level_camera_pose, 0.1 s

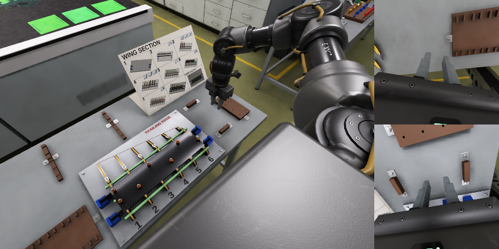R 132 586 569, 0 100 0, 68 -1 -73, 28. L -550 547 -108, 0 100 0, 93 0 38, 26. Base. Camera 1519, 0 79 61, 100 0 0
R533646392500600500568499427028 L362637223500600500593500538026 B500500500

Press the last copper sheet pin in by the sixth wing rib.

R539647405501600500568500427028 L363637223500600500593500538026
